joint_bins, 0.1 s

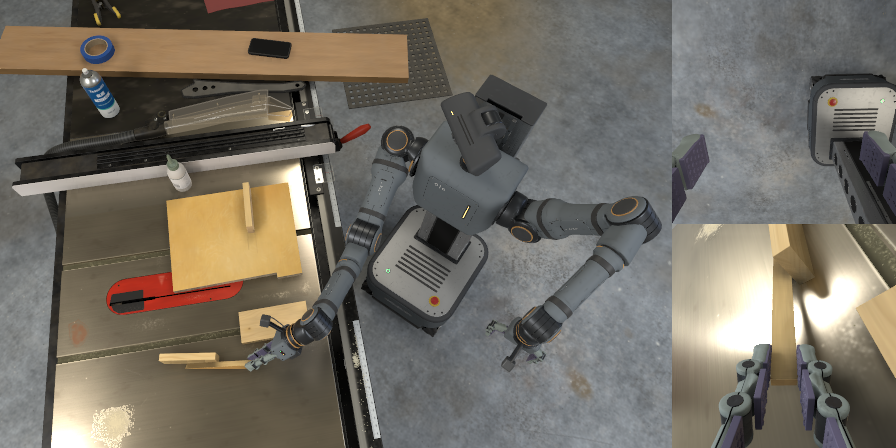R joints 67 -13 45 -41 -71 86, 812 -192 46, 68 -44 -58, -73 -38 -57, 18. L joints 4 144 112 143 -76 13, 401 338 128, 0 0 -100, 0 -100 0, 106. Torso joints 516. Camera 885 128 1460, -34 -24 -91, -58 81 0

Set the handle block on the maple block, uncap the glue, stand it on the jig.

126 129 136 133 121 111 24 128 128 128 128 128 128 255 128
